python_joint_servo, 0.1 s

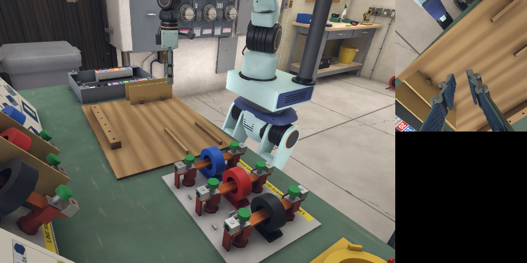R joints -26 21 -67 129 27 47 -32, 323 -187 156, 0 2 -100, 45 89 1, 25. Torso joints 412. Base. Camera 816 727 491, -50 -72 -48, -83 55 5
arm.servo_j([-0.455, 0.362, -1.164, 2.251, 0.478, 0.815, -0.560])
arm.gripper.move(0.025)
torso.move(0.412)
base.move(0.000, 0.000, 0.000)

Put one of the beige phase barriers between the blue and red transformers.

arm.servo_j([-0.156, 0.426, -1.021, 2.146, 0.499, 0.836, -0.916])
